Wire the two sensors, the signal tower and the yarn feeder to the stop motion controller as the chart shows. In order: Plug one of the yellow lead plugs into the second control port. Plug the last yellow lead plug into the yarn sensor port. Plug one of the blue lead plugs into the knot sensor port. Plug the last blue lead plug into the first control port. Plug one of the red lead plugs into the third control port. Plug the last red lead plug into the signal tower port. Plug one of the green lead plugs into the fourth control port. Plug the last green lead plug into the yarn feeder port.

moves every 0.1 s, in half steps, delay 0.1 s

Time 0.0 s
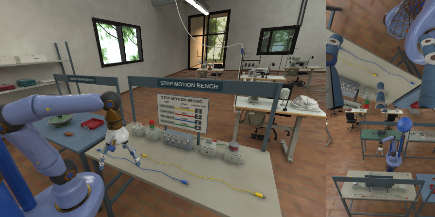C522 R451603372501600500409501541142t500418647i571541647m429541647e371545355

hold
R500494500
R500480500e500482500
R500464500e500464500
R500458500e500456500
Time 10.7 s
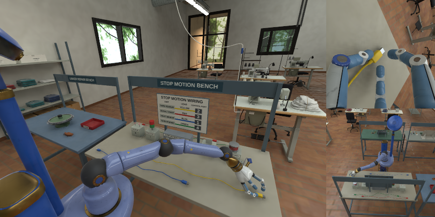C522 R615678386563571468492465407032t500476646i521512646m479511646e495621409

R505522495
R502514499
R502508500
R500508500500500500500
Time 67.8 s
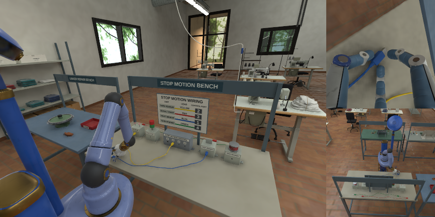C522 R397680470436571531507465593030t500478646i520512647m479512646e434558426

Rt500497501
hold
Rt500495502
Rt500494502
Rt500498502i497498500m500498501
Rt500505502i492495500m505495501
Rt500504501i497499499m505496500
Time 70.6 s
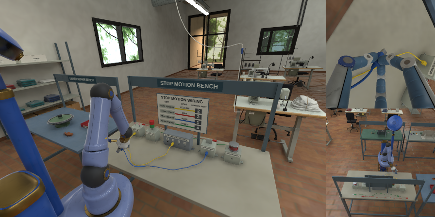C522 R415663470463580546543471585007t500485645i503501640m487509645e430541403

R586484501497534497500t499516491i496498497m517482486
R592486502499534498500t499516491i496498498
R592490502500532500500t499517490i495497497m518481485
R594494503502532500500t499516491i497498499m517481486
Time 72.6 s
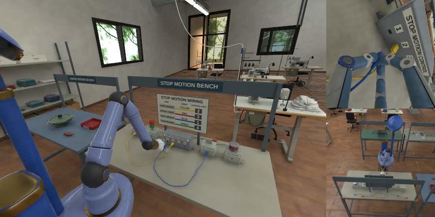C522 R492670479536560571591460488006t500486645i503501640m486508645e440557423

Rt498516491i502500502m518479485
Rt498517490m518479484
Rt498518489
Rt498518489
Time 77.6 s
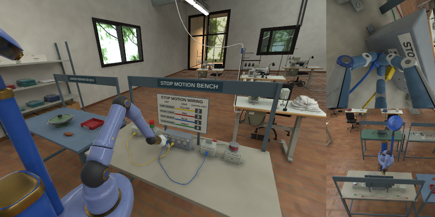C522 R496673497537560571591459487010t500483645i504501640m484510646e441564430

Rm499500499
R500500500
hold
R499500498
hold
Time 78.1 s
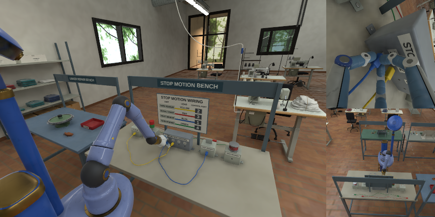C522 R496674497537560571590459487013t500482644i506503640m483510645e441564430

hold
R498498493t500501500
R492498484
R489502477502502500500
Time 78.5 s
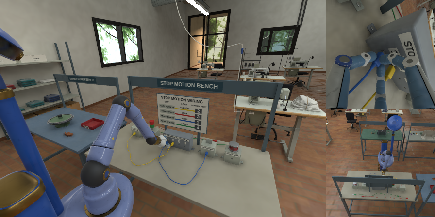C522 R496673496537560571590459487013t500482644i506503640m483510645e441564430

R488510474
R490512481500502500500t500499501i505503503m500500501
Rt500498501i509505504m499500501
Rt500497502i510506505m499501501
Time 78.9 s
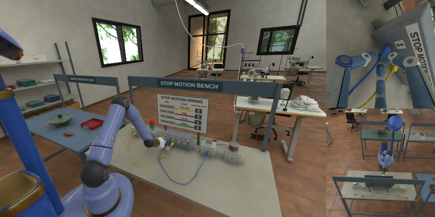C522 R494675492538559571590460486015t500482645i508504641m483510645e440564430

Ri508505504
Rt500498501m499501501
Rt500509501m507496501
Rm507496501
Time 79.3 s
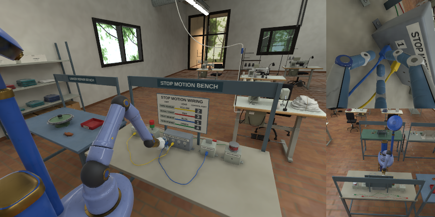C522 R494675492538560571590459486024t500480646i517509646m482511646e440564430

Rt500511500i501501500
Rm507496499
hold
Rt500502499m505497499
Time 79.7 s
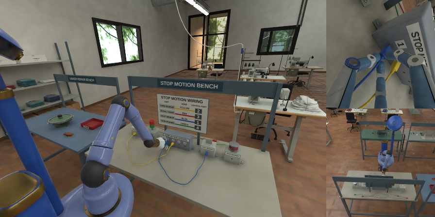C522 R494675492538560571590459486012t500491647i518510646m489507647e440564430

Rt500504498m507495498
Rt500505497m509494497
Rt500506497m510493496
Rt500507496m511492494
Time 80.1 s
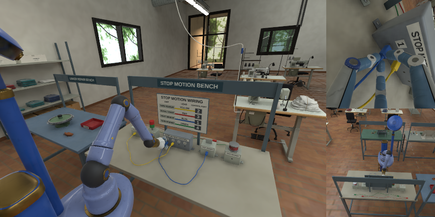C522 R494675492538560571590459486011t500491647i518510646m491505648e440564430

Rt500509496m512491492
Rt500510495
hold
R501500502
R502500507
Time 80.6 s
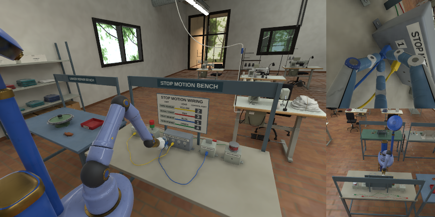C522 R493675492538560571590459486010t500491647i518510646m492505648e440564430

R503500511
R505500514
R509500515t500501500m502497498
R510500517t500502500m503496497
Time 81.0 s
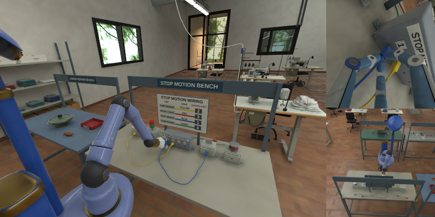C522 R494675492538560570590460486010t500491647i518510646m492505648e440564430

R510498519m505495496
R508498516t500505499m508495495
R510498517t500508497m511495494
R510502517t500510496m513496495
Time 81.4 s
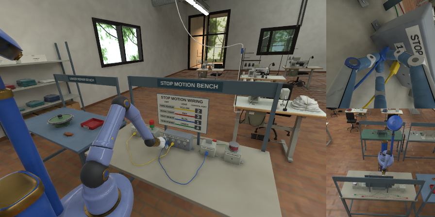C522 R495675494538560571590460486012t500489648i518510646m490504647e441564430

R510498517
R510496517t500502499m504499500
Rt500503497m506499499
R512496517t500505496m508499498
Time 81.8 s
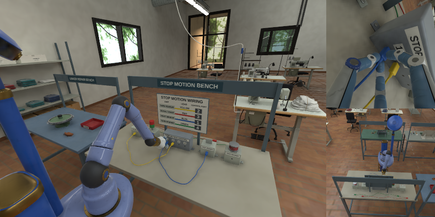C522 R495675494538561570591460486012t500490648i518510646m490504647e441565430

R510496517t500508495m511500497
Rt500512494m514502496
Rt500515493m516503495
hold
hold
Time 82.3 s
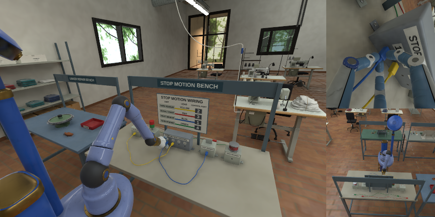C522 R495675494538561570590460486012t500489647i518510646m490503647e441564430

R509496515t500491500i498499501m493506499
R507496512t500485499i500501500m488509498
R503496505t500484499m487510498
R496498491t500488500i501501500m490510500
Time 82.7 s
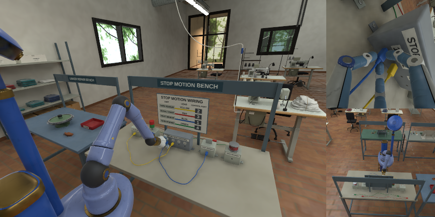C522 R496674496538560571590460486023t500480646i517510647m484508646e441564430

R489490479t500499501m497502501
R486480472t500504501m501499502
R482468467m503497501e484466473
R480458464t500503500m503498500e480458466
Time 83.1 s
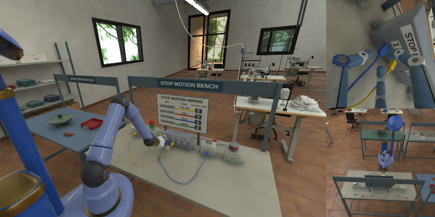C522 R493671491538560571590459486030t500477647i518511647m479513647e440562428

R484462471e485464468
R492476482e491476477
R496488493500500502500
hold
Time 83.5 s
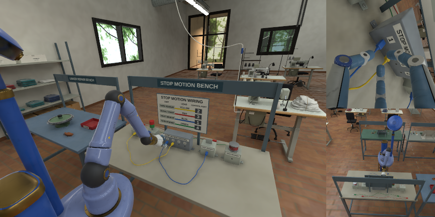C522 R490665485538560571590459486027t500478647i518511647m481511646e437554421

hold
hold
R497496497500496500500t500498500i502501500m498501500
R493490496498490500500
R487482495496484501500t500498500i502501500
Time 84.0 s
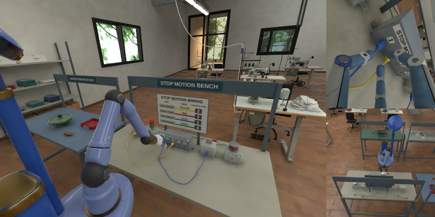C522 R490664485537560571591460487028t500478647i519511647m481511646e437553420

R478476497495476503500
R467470498495470503500
R456468502493466502500
R444468509491464502500
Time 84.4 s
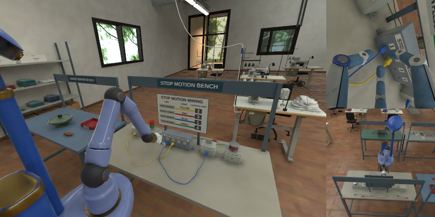C522 R485659485524562574592461503032t500476647i520512647m479512647e440548413

R436470515491464502500
R429472519491464502500
R424472522493462502500e493486478
R423474526494462500500
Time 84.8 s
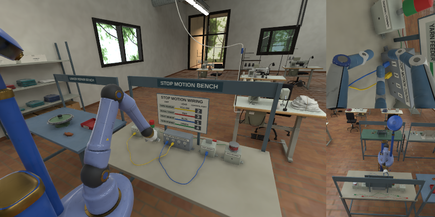C522 R471653487504567574588462529032t500476647i521512647m479512647e440543404

R420478530492464500500
R422480530492464500500
R425482529492464500500
R431484530494464499500
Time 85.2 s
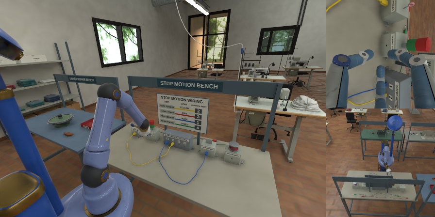C522 R453648493485571569576464554032t500476647i521512647m479512647e438541402

R436486527494464499500
R445488523494464499500
R455490522492464498500
R467494517495466497500
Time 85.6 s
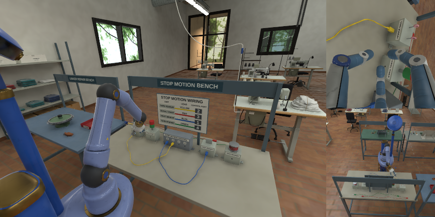C522 R439645498469575559559466573032t500476647i521512647m479512647e436543405

R477496511497472497500
R486496505496480499500
R495498503496488499500
hold
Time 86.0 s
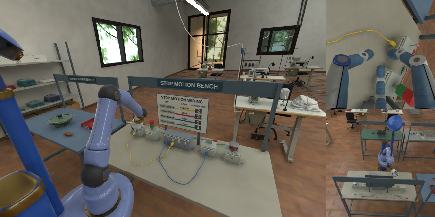C522 R433644500459577548541468585032t500476647i521512647m479512647e436545410

R500500500500498500500
hold
hold
B501501500
B504506500
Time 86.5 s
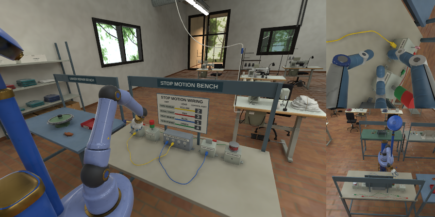C522 R433644500458578547539469587032t500476647i521512647m479512647e436546410

B510517500
B517529500
B523539500
B527546500
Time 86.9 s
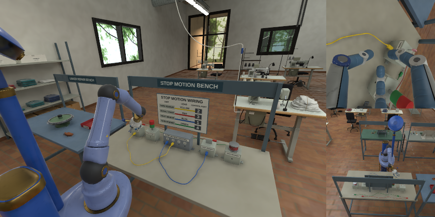C522 R428644507458578547539469587032t500476647i521512647m479512647e431546417

B530550499
B531552499
B529550500
B526544500
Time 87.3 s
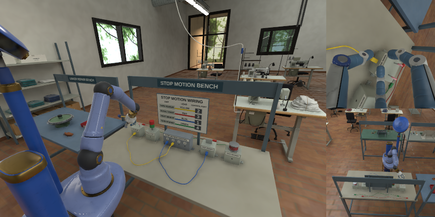C522 R414644527458578547539469587032t500476647i521512647m479512647e417546437

B521536500
B515525500
B508513500
B505503500
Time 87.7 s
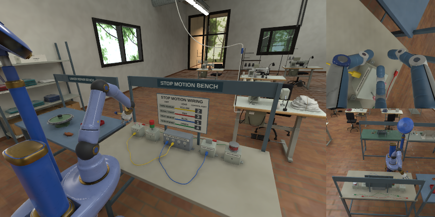C522 R404645543459578547539469587032t500476647i521512647m479512647e407546452

B508499500
B516499500
B524499500
B530498500
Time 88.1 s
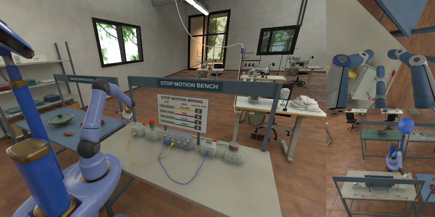C522 R405644546459578547539469586032t500476647i521512647m479512647e408546456

B534497500
B538497500
B541498500
B540498500
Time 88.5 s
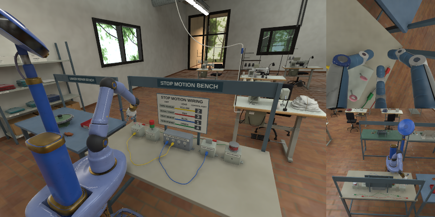C522 R412644559458578547539469587032t500476647i521512647m479512647e415546469

B538498500
B535498500
B530498500
B524498500
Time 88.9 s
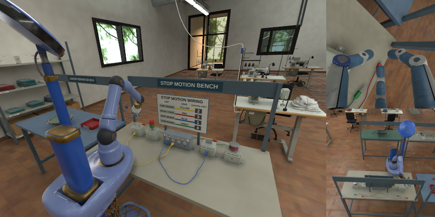C522 R420644574458578547539469587032t500476647i521512647m479512647e423546484

B517499500
B509500500
hold
hold
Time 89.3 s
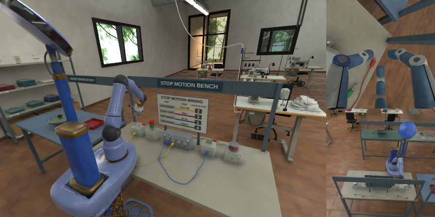C522 R424644581458578547539469587032t500476647i521512647m479512647e426546490

hold
hold
hold
hold
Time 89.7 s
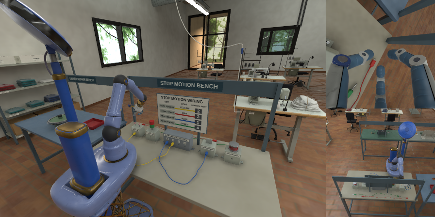C522 R423644581458578547539469587032t500476647i521512647m479512647e426546491

R504502501500498500500
R507508504500494500500
R518520511500488500500
R527530517500484500500
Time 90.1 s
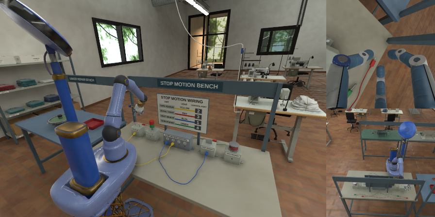C522 R424646581457578545536469588032t500476647i521512647m479512647e427546492

R538546522500480500500
R547558526500478500500
R549566529500478500500
R547570526502478500500
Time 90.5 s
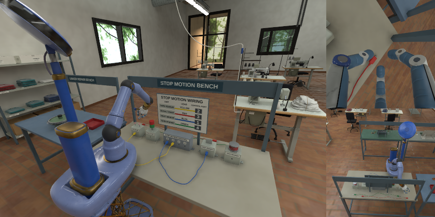C522 R433656586450578538522469592032t500476647i521512647m479512647e434556502

R538564522502480500500
R529556515500484500500
R516540510500490500500
R509524504502494499500
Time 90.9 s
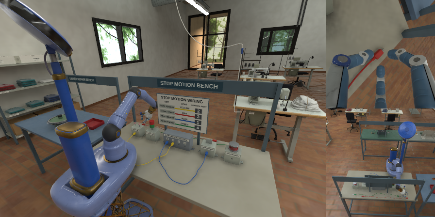C522 R440669590445578531509469595032t500476647i521512647m479512647e442572512

R504510501
R502502500
R500500500500500500500
hold
R500500502
R497504505501500502500
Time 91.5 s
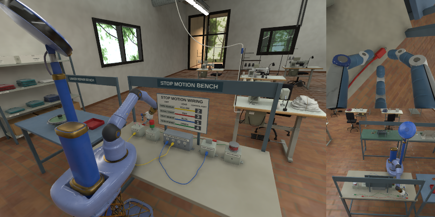C522 R441672590445578530507468595032t500476647i521512647m479512647e443576513

R496510509503500505500
R494518517504500509500
R490524522505500512500
R489528520506500510500
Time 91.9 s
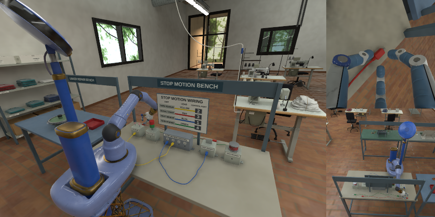C522 R440674593442575531508467594032t500476647i521512647m479512647e445579515

R490528514504502507500
R494524509
R495520503502500500500
R498514501
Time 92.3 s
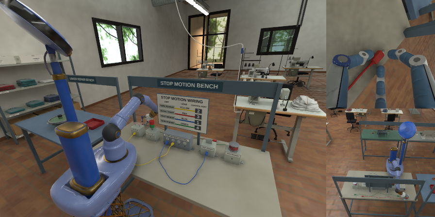C522 R438680596438571534511465593032t500476647i521512647m479512647e447586517

R498510500
R500508502t500498501
Rt500497501m500499500
Rt500496502
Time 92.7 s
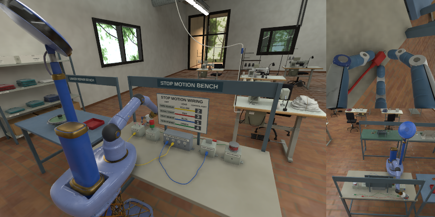C522 R438681596438571534510465593030t500479646i521512647m480512646e447587517

hold
Rt500499502i498498500m501499501
Rt500506501i493495500m506496500
Rt500505501i495497500m505497500
Rt500508497i487493494m512492494
Rt500516491i477487485m523486486
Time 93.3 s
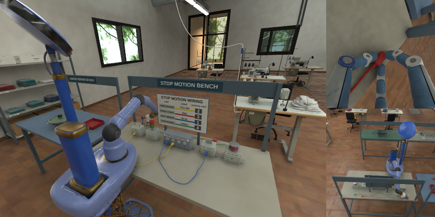C522 R438681596438571534510465593019t500484646i516509647m484510647e447587517

Rt500522486i472484478m529482478
Rt500518489i483490488m523483483
Rt500519489m524482481
Rt500520488m526481480
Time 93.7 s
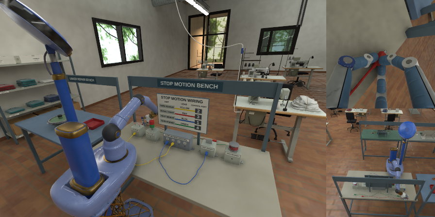C522 R437681596438571534511465593007t500486644i504502639m487510645e447587517

hold
Rm525481479
R500498500
R500492502e505494495
R500484502i487493491m525479479
R499474504t500516491i493496496m519482485
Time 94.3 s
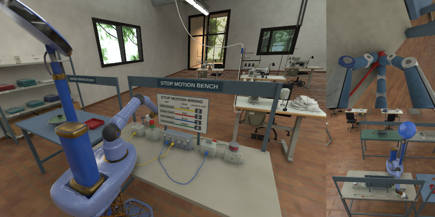C522 R437681597438571534511465593006t500486644i504502640m487510645e448587517

R497470503t500514493i496498499m516483487
R499470504
R499478504t500515492m516482487
R500486502
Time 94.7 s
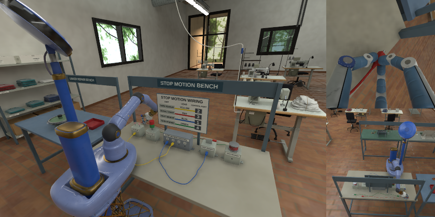C522 R437675597438571534511465593007t500485645i503501640m487509645e447583516

R500492502
hold
Ri497499499m516482486
hold
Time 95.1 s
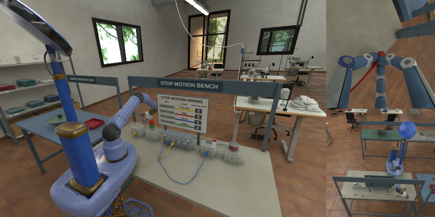C522 R437673598438571534510465593007t500485645i503501640m486509645e446583516

R500498498
R497492497501502502500t499516491i498500499m517481486
R488482497503502505500
R475470494504506509500
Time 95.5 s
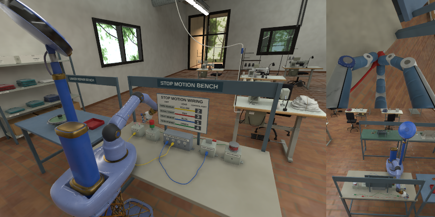C522 R437672598438570535511464593007t500485645i503501640m486508645e446582515

R462458488507510512500t499517490i499500500m517481485
R447452483511514515500
R437450478510518517500
R434452477512520517500t499517490i500500501m517480485
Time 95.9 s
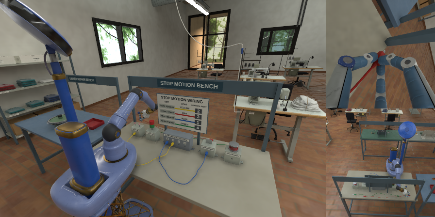C522 R429664596435563543521461590007t500485645i503501640m486508645e445572511

R434454477514522518500t499517490
R437452480514522518500t499517490i501500501
R442448486517522516500t499518489i499499499m518479483
R450442494517524516500t499517490i499500500m517479485
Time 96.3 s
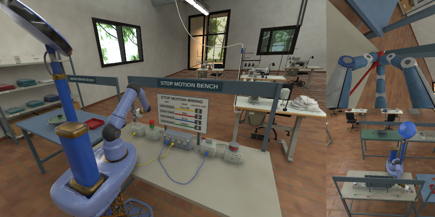C522 R414653592436549559541456580007t500485645i504502641m486508645e444560502

R458436502517524516500t499518489i498499499m518479483
R467430508519522515500t499517490i500500501m517479485
R472426512521522516500t499519489i499499500m518478483
R478424513519522513500t499519489
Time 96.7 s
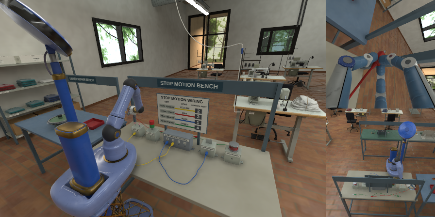C522 R405639592444534575559453565007t500485645i504502641m486508645e440553495

R481420512519522513500t499521487i495497497m521477480
R483420510520520511500t499523485i492496495m524476477
R487420511520520509500t499524484i491495494m525475476
R489422510518522509500t499523485i492495494
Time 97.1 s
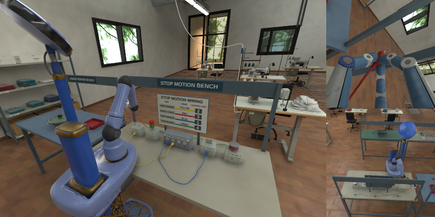C522 R401621595455518587573451548007t500486645i504502641m486508645e434546489

R490420506518522509500t499522486m524475477
R491420502521522507500t499521487i493496495m523475477
R496420501521522505500t499522487
R496422501519522505500t499522486i494496496
